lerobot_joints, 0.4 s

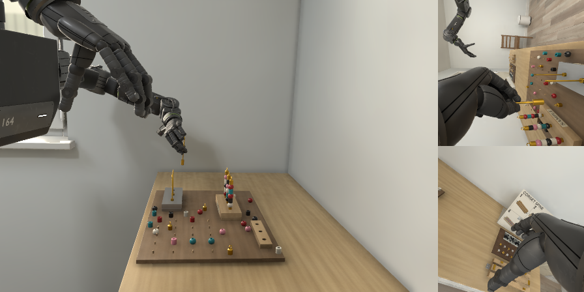R joints 141 81 -116 127 -96 79 -133, 434 -308 378, 0 0 -100, 100 0 0, 81, tips 13 -10 103, 18 89 104, 3 90 105, -11 90 102, -24 88 86. L joints 108 100 -127 107 -30 52 38, 404 358 183, 64 -29 -71, 22 96 -19, 0, tips 12 -34 105, 20 -45 106, 6 -44 105, -8 -34 53, -18 -33 48. Torso joints 811. Base. Camera 608 -710 416, -8 98 -20, 100 9 3
{"right_j1.pos": 141.1, "right_j2.pos": 80.6, "right_j3.pos": -116.2, "right_j4.pos": 127.4, "right_j5.pos": -95.6, "right_j6.pos": 78.8, "right_j7.pos": -133.3, "right_grip.pos": 100, "right_thumb_x.pos": 12.5, "right_thumb_y.pos": -10.4, "right_thumb_z.pos": 103.3, "right_index_x.pos": 17.7, "right_index_y.pos": 89.0, "right_index_z.pos": 104.3, "right_middle_x.pos": 3.3, "right_middle_y.pos": 89.6, "right_middle_z.pos": 105.3, "right_ring_x.pos": -10.5, "right_ring_y.pos": 89.9, "right_ring_z.pos": 102.2, "right_little_x.pos": -23.7, "right_little_y.pos": 87.9, "right_little_z.pos": 85.8, "left_j1.pos": 107.7, "left_j2.pos": 100.3, "left_j3.pos": -127.4, "left_j4.pos": 107.0, "left_j5.pos": -29.7, "left_j6.pos": 51.9, "left_j7.pos": 37.9, "left_grip.pos": 0, "left_thumb_x.pos": 12.2, "left_thumb_y.pos": -34.1, "left_thumb_z.pos": 104.6, "left_index_x.pos": 20.2, "left_index_y.pos": -44.6, "left_index_z.pos": 105.5, "left_middle_x.pos": 5.8, "left_middle_y.pos": -43.8, "left_middle_z.pos": 105.0, "left_ring_x.pos": -8.2, "left_ring_y.pos": -33.7, "left_ring_z.pos": 53.2, "left_little_x.pos": -17.9, "left_little_y.pos": -32.8, "left_little_z.pos": 47.5, "t1.pos": 811.0, "forward.pos": 0.0, "left.pos": 0.0, "turn_left.pos": 0.0}

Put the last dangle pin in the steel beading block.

{"right_j1.pos": 140.9, "right_j2.pos": 80.8, "right_j3.pos": -116.4, "right_j4.pos": 127.5, "right_j5.pos": -95.9, "right_j6.pos": 78.7, "right_j7.pos": -133.2, "right_grip.pos": 100, "right_thumb_x.pos": 12.5, "right_thumb_y.pos": -10.3, "right_thumb_z.pos": 103.3, "right_index_x.pos": 17.8, "right_index_y.pos": 89.0, "right_index_z.pos": 104.3, "right_middle_x.pos": 3.3, "right_middle_y.pos": 89.6, "right_middle_z.pos": 105.3, "right_ring_x.pos": -10.6, "right_ring_y.pos": 89.9, "right_ring_z.pos": 102.2, "right_little_x.pos": -23.7, "right_little_y.pos": 87.8, "right_little_z.pos": 85.8, "left_j1.pos": 90.5, "left_j2.pos": 96.1, "left_j3.pos": -129.2, "left_j4.pos": 98.8, "left_j5.pos": -13.6, "left_j6.pos": 50.6, "left_j7.pos": 12.3, "left_grip.pos": 0, "left_thumb_x.pos": 13.1, "left_thumb_y.pos": -37.8, "left_thumb_z.pos": 103.5, "left_index_x.pos": 19.6, "left_index_y.pos": -42.4, "left_index_z.pos": 105.2, "left_middle_x.pos": 5.6, "left_middle_y.pos": -43.3, "left_middle_z.pos": 104.5, "left_ring_x.pos": -8.2, "left_ring_y.pos": -33.8, "left_ring_z.pos": 53.2, "left_little_x.pos": -17.6, "left_little_y.pos": -32.8, "left_little_z.pos": 47.9, "t1.pos": 812.8, "forward.pos": -0.1, "left.pos": 0.1, "turn_left.pos": 0.0}
